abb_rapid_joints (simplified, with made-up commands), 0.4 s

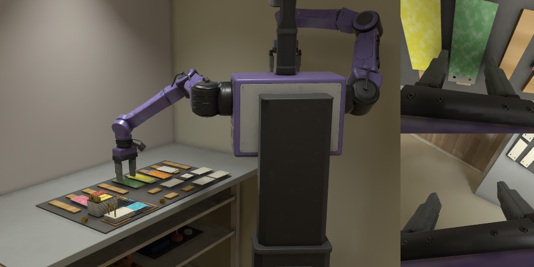R joints 142 19 60 82 102 112 -167, 484 -76 461, 0 0 -100, 0 100 0, 94. L joints 95 6 -55 80 94 -67 -12, 432 575 45, 0 0 -100, -77 64 0, 61. Torso joints 826. Base. Camera -1448 280 678, 97 -1 -24, -1 -100 -1
T_ROB_R: MoveAbsJ [142.4,19.4,60.4,81.7,101.9,112.4,-166.8], v10, fine, tool0;
T_ROB_R: g_MoveTo 94.0;
T_ROB_L: MoveAbsJ [95.4,6.1,-55.3,79.7,94.4,-66.7,-11.7], v10, fine, tool0;
T_ROB_L: g_MoveTo 61.0;
Set_torso [825.8];
Set_base [0.0,0.0,0.0];

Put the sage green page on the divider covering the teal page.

T_ROB_R: MoveAbsJ [142.4,19.3,60.4,81.7,101.9,112.4,-166.8], v10, fine, tool0;
T_ROB_L: MoveAbsJ [94.1,6.7,-54.4,78.5,94.6,-65.7,-11.8], v20, fine, tool0;
